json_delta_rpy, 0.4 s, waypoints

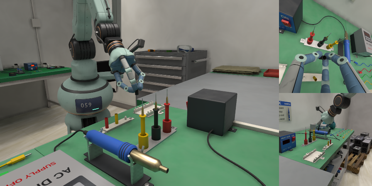R 547 103 149, 72 14 -68, 25 -97 6, 5, tips 0 -18 147, 5 2 147, -8 4 147. Base. Camera 1110 -83 288, -91 33 -26, 35 94 -3

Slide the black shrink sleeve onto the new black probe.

{"arm": {"position": {"x": 42.5, "y": 11.2, "z": 35.4}, "rotation": {"roll": -2.1, "pitch": 2.9, "yaw": 2.1}, "grip": 0.00, "thumb": {"thumb_x": 0.0, "thumb_y": 5.0, "thumb_z": -1.6}, "index": {"index_x": -6.2, "index_y": -3.1, "index_z": -3.3}, "middle": {"middle_x": 6.1, "middle_y": -3.2, "middle_z": -3.4}}}
